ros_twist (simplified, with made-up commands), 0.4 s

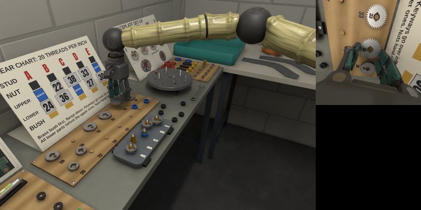R 963 -134 54, 0 0 -100, 100 2 0, 51. Camera 356 402 509, 51 -67 -53, -79 -61 1

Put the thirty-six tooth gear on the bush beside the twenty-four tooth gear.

twist: {linear: {x: -0.149, y: 0.091, z: 0.109}, angular: {x: 0.02, y: -0.01, z: -0.06}}
gripper: {position: 0.041}
